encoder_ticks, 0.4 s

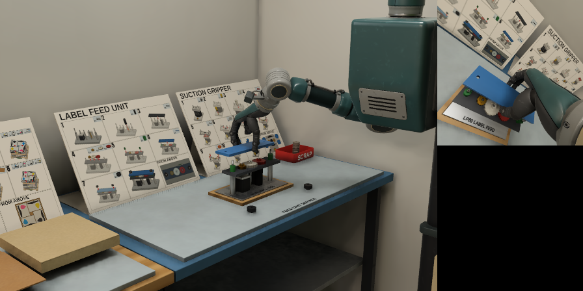R joints 41 33 -48 107 24 -84 49, 571 -92 148, 1 0 -100, 100 -1 1, 51, tips 16 13 125, 24 79 126, 6 79 125, -10 43 56, -22 42 51. Torso joints 769. Base. Camera -529 1175 597, 67 -70 -26, -72 -69 0
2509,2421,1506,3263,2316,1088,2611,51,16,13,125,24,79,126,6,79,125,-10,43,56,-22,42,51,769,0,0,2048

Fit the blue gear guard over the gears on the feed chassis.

2494,2430,1505,3288,2303,1088,2623,36,16,34,121,23,69,124,6,67,123,-10,43,56,-21,41,52,769,0,0,2048
